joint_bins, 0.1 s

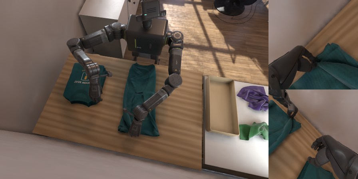R joints 100 52 -77 102 -106 79 -139, 549 -222 176, -7 -1 -100, 98 17 -7, 34, tips 15 22 124, 21 71 125, 4 72 125, -13 72 122, -28 74 109. L joints 88 8 -82 48 58 -57 36, 719 39 31, 0 1 -100, -98 17 0, 0, tips 15 -39 125, 22 -51 126, 9 -52 127, -13 -47 122, -28 -49 109. Torso joints 212. Base. Camera 835 87 1070, -39 -9 -92, -21 98 -1

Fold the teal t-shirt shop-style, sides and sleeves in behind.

128 128 128 128 128 128 128 93 128 128 128 128 128 128 128 128 128 128 128 128 128 128 128 127 126 129 122 129 130 124 0 128 128 128 128 128 128 128 128 128 128 128 128 128 128 128 128 128 128 128
